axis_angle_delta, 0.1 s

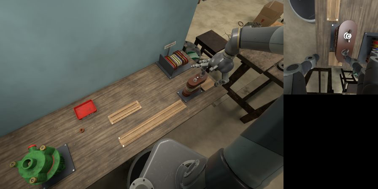R 627 62 201, 0 1 -100, 47 88 1, 80, tips 0 -49 176, 30 122 160, 0 54 178, -30 123 158. Base. Head 29 60. Camera 0 192 845, 44 24 -87, 49 -87 0

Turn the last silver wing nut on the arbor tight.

position: -0.3 -1.0 0.0; rotation: -0.50 0.30 -0.81 0.7; gripper: 6.3; thumb: 0.0 -0.1 0.0; index: 0.0 0.4 -0.4; middle: 0.0 -4.5 -1.0; ring: 0.0 0.1 -0.1
base: 0.0 0.0 0.0
